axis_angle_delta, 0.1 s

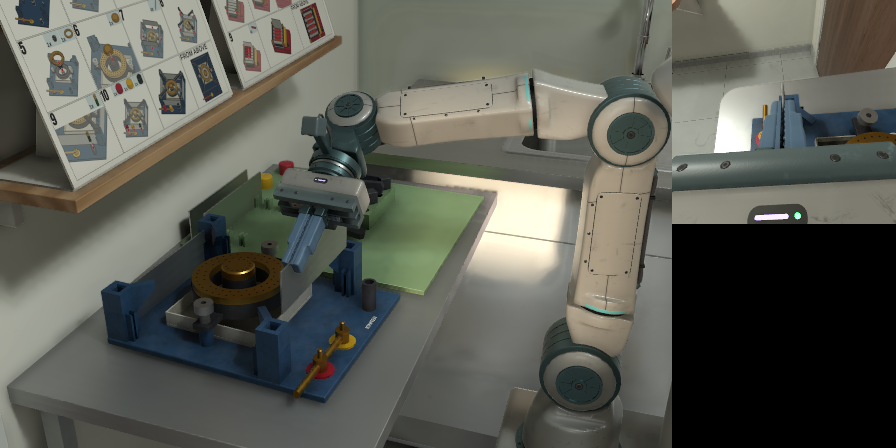R 409 257 152, 6 85 -52, 100 -7 0, 2. Base. Camera 58 1060 623, 31 -84 -43, -94 -34 -1

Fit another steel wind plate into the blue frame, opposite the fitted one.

position: 0.1 -0.1 -0.6; rotation: -0.01 0.00 -1.00 0.5; gripper: 0.0
base: 0.0 0.0 0.0
